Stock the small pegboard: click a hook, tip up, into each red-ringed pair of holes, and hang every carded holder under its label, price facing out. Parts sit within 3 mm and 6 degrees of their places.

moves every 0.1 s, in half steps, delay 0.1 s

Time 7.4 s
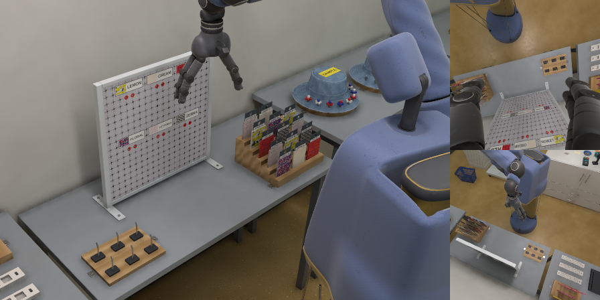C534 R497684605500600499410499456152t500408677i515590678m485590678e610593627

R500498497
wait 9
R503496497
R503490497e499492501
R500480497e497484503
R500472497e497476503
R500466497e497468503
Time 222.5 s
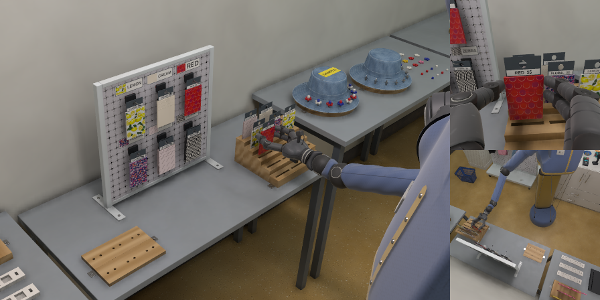C534 R556781709432501574573512567073t500450677i515544678m485548678e684737571

R465428464e513488503
R445434447e504498498
R439438439e498504496
R437440438e494508498
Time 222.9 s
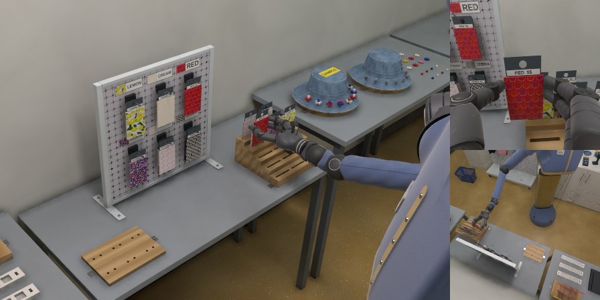C534 R545767699433501574573512567073t500450677i515544678m485548678e687736570

R431438443e485508503
R426438452e473510509
R420436465e459510516
R416440477e450510524
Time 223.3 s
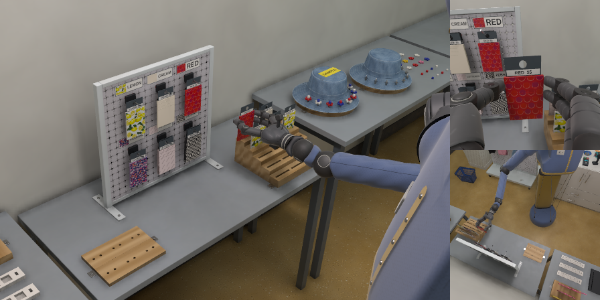C534 R531756690433500574573512567073t500450677i515544678m485548678e685737571

R411438483502498501500e442508528
R413440487e436508529
R417442488e436506526
R425448489e439506526
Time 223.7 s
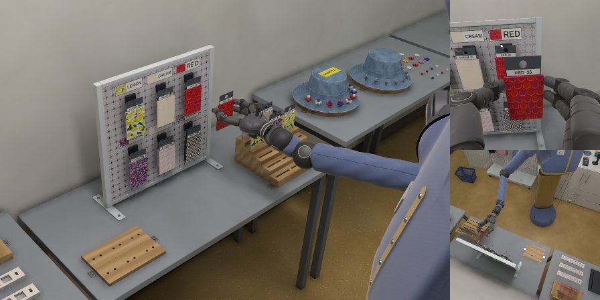C534 R512744687432500574573512567073t500450677i515544678m485548678e672740576

R436454490e447504522
R451464492e456502516
R467472494e469500511
R482484494
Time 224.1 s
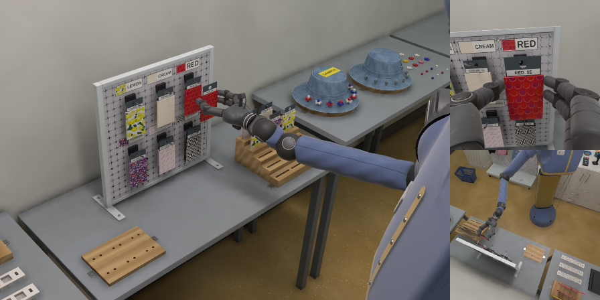C534 R498735685432500574573512567073t500450677i515544678m485548678e659741580

R494490495
hold
hold
hold
hold
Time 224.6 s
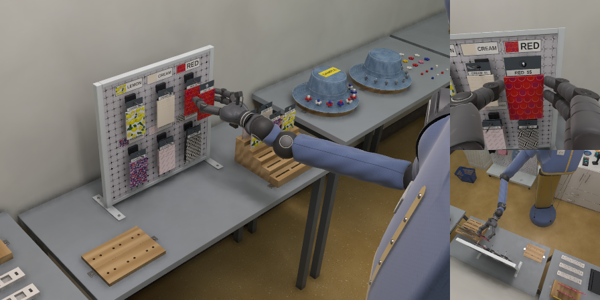C534 R497734685432500573573512567073t500450677i515544678m485548678e658741581

R493496505
R487496513
R481498521498500499500
R477500525
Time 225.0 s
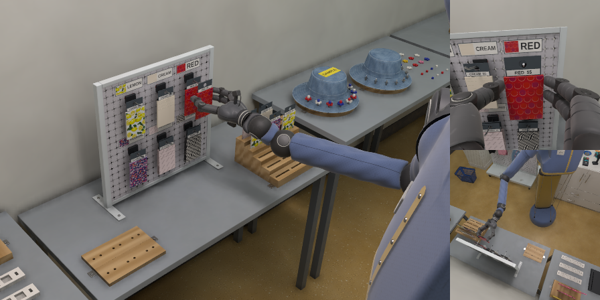C534 R494734687432500573573512567073t500450677i515544678m485548678e656741581

R477502525e466494517
R478506521
R479504519
R481502518
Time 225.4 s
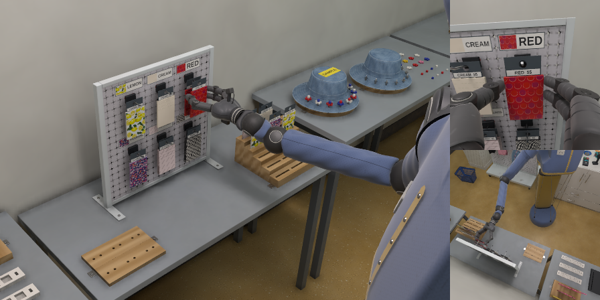C534 R488736694432501573573512567073t500450677i515544678m485548678e648741584

R486502514
R490498510
hold
R500496497t500503500i500498500m500497500
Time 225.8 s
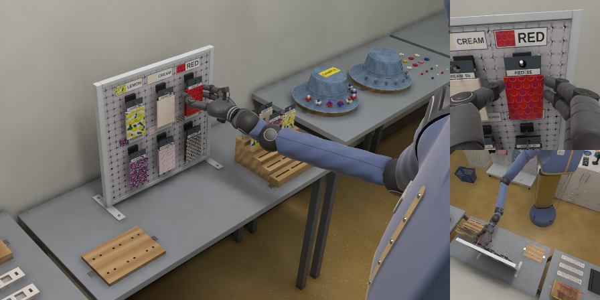C534 R486737697432501573573512567073t500450677i515544678m485548678e644741585

Rt500501500i500499500m500499500
Rt500499500i500501500m500501500
Rt500498500i500502500m500502500
Rt500497500i500504500m500504500
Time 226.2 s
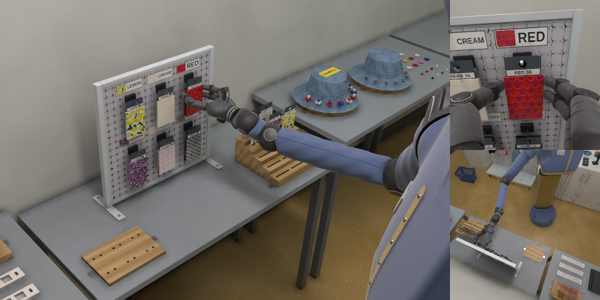C534 R486737697432501573573512567076t500449677i515545678m485549678e644741585

Rt500496500i500505500m500505500
Rt500495500i500509500m500505500
Rt500497500
hold
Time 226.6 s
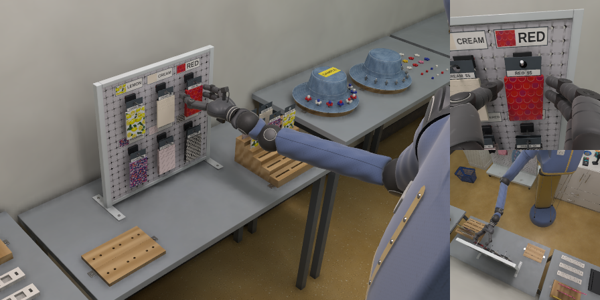C534 R486737697432501573573512567086t500444677i515553678m485554678e644741585

hold
hold
hold
R510494487
R523494475e525498497
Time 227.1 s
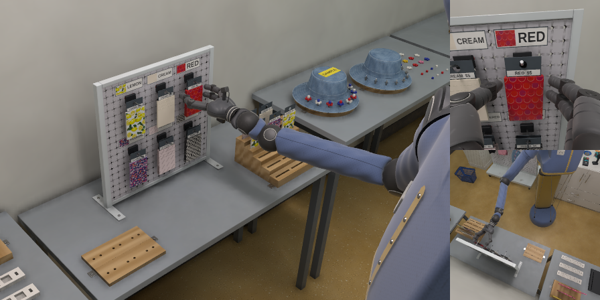C534 R486737696432501573573512567088t500444677i515555678m485554678e645741584

R542494457e549498490
R559494448e565498482
R575502457500500500500e576496478
R587516477498500499500e579490481
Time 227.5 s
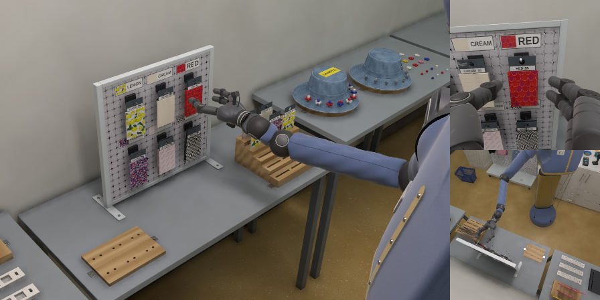C534 R498737687432501573573512567088t500444677i515555678m485554678e660740581

R597528497t500503500i500497500m500498500e582482483
R600534513498500499500t500501500i500498500m500499500e578478485
R602538519t500503500i500497500m500498500e574476484
R599538523498500499500t500500499i500499500m500499500e566478484
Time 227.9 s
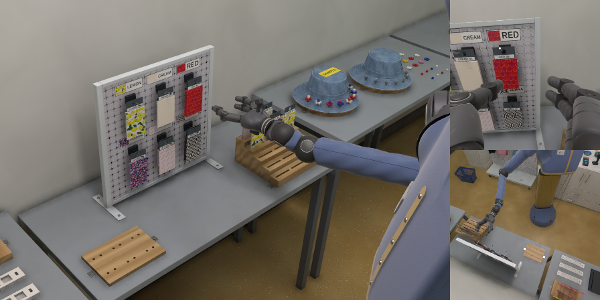C534 R520745689432503573573512567085t500446677i515553678m485553678e678735577

R597540526e558480485
R595542532500502497500t500499500i500501500e548480487
R586544546e532484492
R579548558e516490500
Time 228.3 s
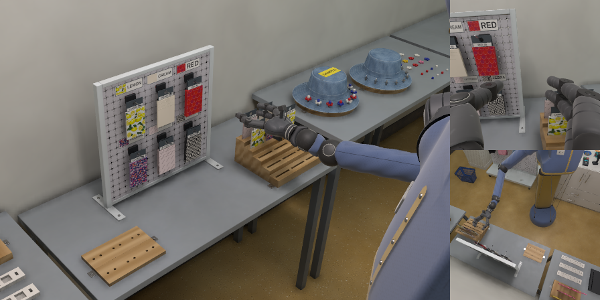C534 R540755697432505573573512567085t500445677i515553678m485553678e690731574

R573550563e506492505
R570548563e499494507
R572548564e493496509
R573548563e487498510
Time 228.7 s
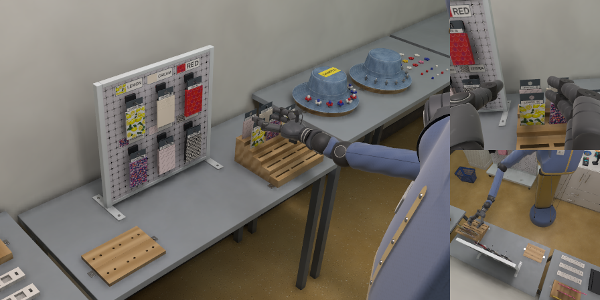C534 R556767712432505573573512567085t500445677i515553678m485553678e691729575

R572546564e482500514
R573548566e476502517
R573548563e469504519
R571548561e461504520
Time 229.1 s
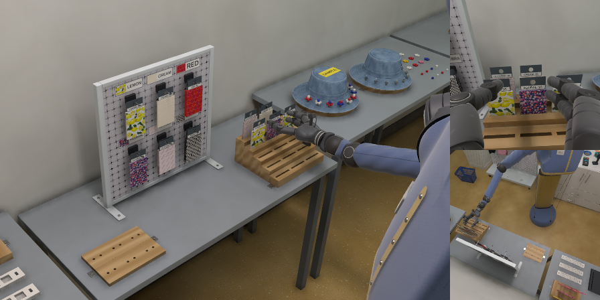C534 R570777725432505573573512567085t500445677i515553678m485553678e689729578

R568546562e453506524
R564542558
R556532549e447514519
R543524536e449514516
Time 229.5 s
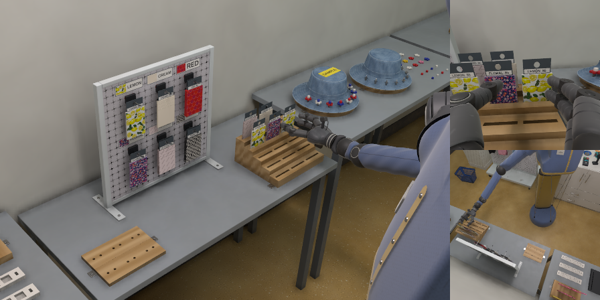C534 R586789740432505573573512567085t500445677i515553678m485553678e678730583

R528516522
R518508512
hold
hold
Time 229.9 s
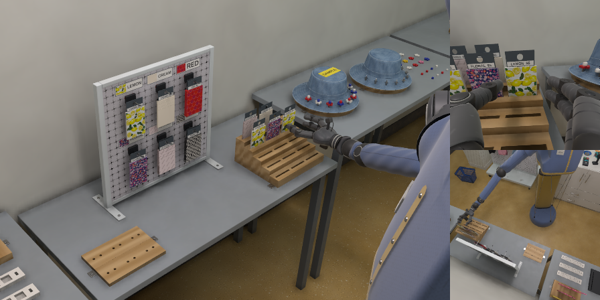C534 R590792744432505573573512567085t500445677i515553678m485553678e674731584

R502496497
hold
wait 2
R493494505
R487492513
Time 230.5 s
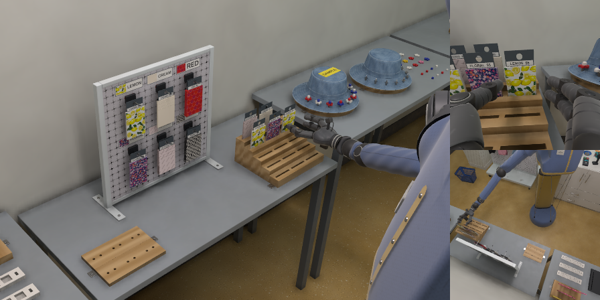C534 R590792744432505574574512567085t500445677i515553678m485553678e673731585

R481492521
R479492524
R482492519500500500500
R488492508
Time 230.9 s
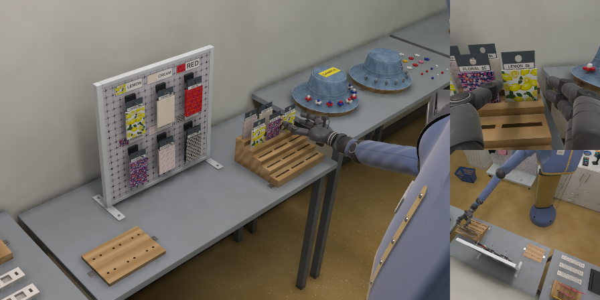C534 R586792750432505574573512567085t500445677i515553678m485553678e666730589

R495490503
R500486503
R499484504
R496484505t500501500
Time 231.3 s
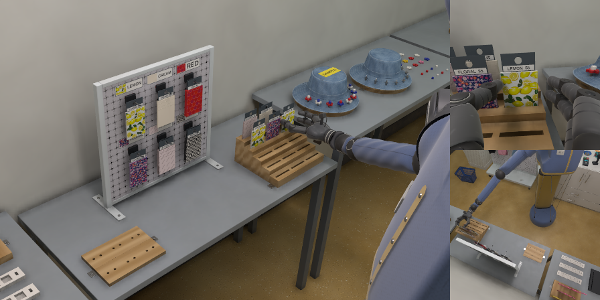C534 R585790751432505573573512567086t500445677i515553678m485553678e665729590

R493486505
R492488507t500502500
R496492502500500500500
hold
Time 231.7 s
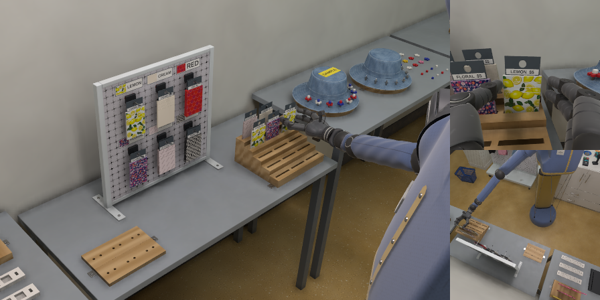C534 R583789753432505573573512567085t500445677i515553678m485553678e663729591

R501494496
R501494496
hold
hold
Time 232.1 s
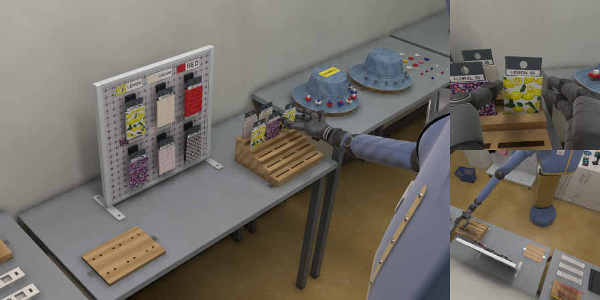C534 R583789753432505573573512567085t500446677i515553678m485553678e664729591

Rt500504500i500496500m500496500
Rt500505500i500495500m500495500
Rt500500499i500495500
Rt500498500i500495500m500495500
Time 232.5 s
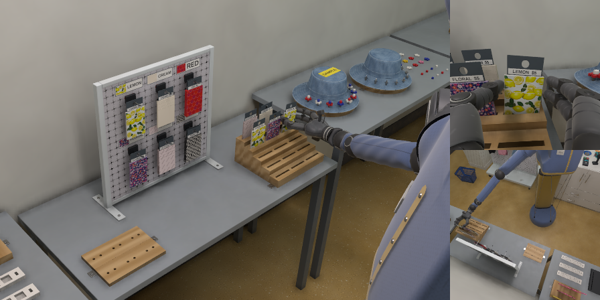C534 R583789753432505573573512567078t500449677i515549678m485549678e663729591

Ri500495500m500495500
Ri500495500m500495500
Ri500495500m500495500
Ri500495500m500495500
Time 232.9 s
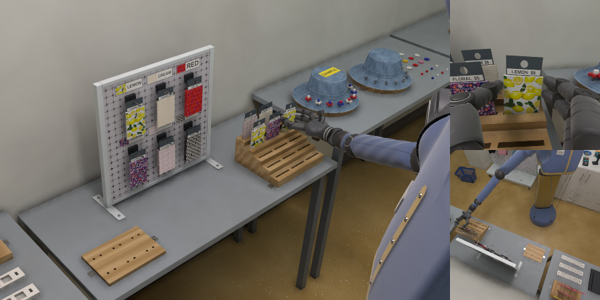C534 R583789753432505573573512567075t500446677i515544678m485544678e663729591

Ri500495500m500495500
Ri500495500m500500499
Rt500503500i500499500m500498500
Rt500506500i500499500
Rm500497500
